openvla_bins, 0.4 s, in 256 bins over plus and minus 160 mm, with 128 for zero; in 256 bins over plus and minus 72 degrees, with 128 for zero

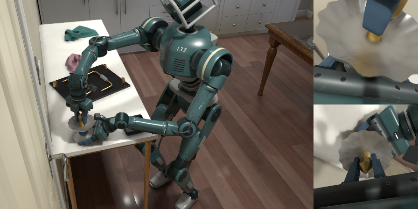R -341 71 1473, -4 79 61, 90 29 -32, 27. L -344 146 1530, -89 35 29, 3 -60 80, 94. Base. Camera 1066, 4 -80 -60

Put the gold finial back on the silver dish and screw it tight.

128 128 128 124 195 179 0 128 128 128 128 128 128 195 128 128 128
